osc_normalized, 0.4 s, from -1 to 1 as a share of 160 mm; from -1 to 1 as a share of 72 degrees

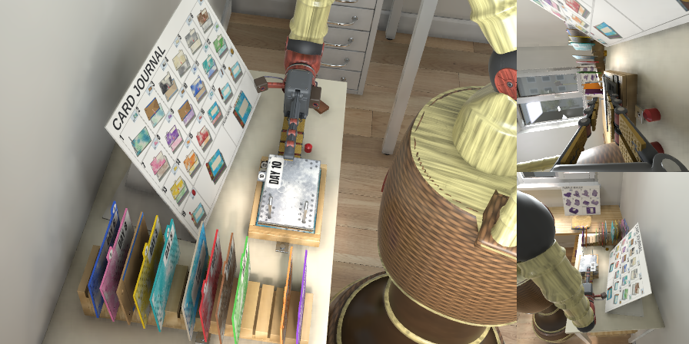R 385 103 860, -30 94 -16, 3 -16 -99, 16. Camera 99 953 1876, 24 -59 -77, -90 -43 5

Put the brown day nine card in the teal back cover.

[0.008, -0.021, -0.002, 0.000, 0.000, 0.000, 0.80]
